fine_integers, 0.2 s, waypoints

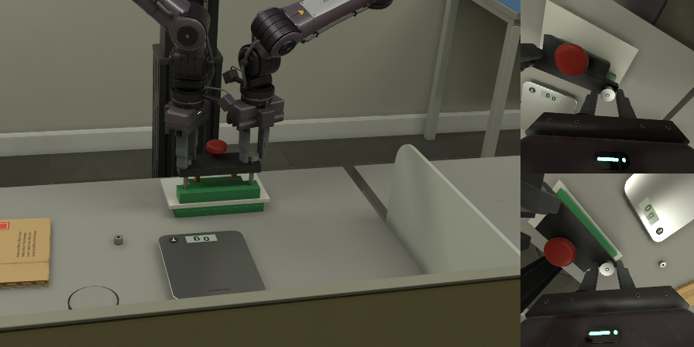R 409 -99 126, 0 0 -100, 82 -58 0, 33. L 410 40 128, 0 0 -100, -34 94 0, 33. Base. Camera 1963 -413 917, -85 26 -46, 26 96 7
40903,-9920,12641,-27888,-14446,21,3256,40972,4035,12755,-5484,30921,6,3259,0,0,0

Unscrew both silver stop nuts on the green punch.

40910,-9941,12669,-27944,-14321,34,3956,40983,4003,12682,-5215,30978,11,3259,-5,-8,3
